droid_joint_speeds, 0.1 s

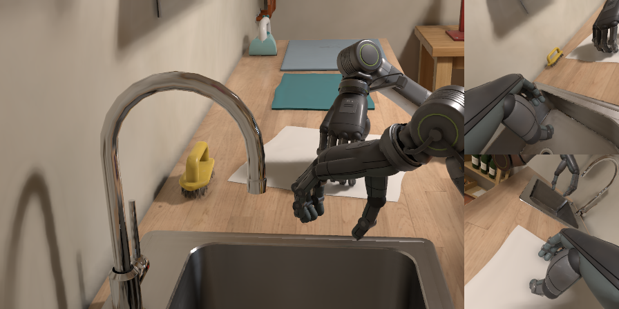R joints 28 22 102 59 -104 -45, 594 -234 18, 0 0 -100, 26 97 0, 55, tips 18 19 148, 25 92 149, 5 92 149, -15 93 145, -33 95 130. L joints 27 7 121 24 -97 -7, 633 151 98, 20 -11 -97, -84 49 -23, 55, tips 18 -19 148, 25 -92 149, 5 -92 149, -15 -93 145, -33 -95 130. Torso joints 789. Camera 653 1013 527, 15 -92 -35, -99 -14 -4

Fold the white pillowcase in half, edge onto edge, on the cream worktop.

[0.00, 0.00, -0.01, 0.00, 0.00, -0.01, 0.51, 0.000, 0.000, 0.000, 0.000, 0.000, 0.000, 0.000, 0.000, 0.000, 0.000, 0.000, 0.000, 0.000, 0.000, 0.000, 0.00, 0.00, -0.01, 0.00, 0.00, 0.00, 0.52, 0.000, 0.000, 0.000, 0.000, 0.000, 0.000, 0.000, 0.000, 0.000, 0.000, 0.000, 0.000, 0.000, 0.000, 0.000, -0.001]
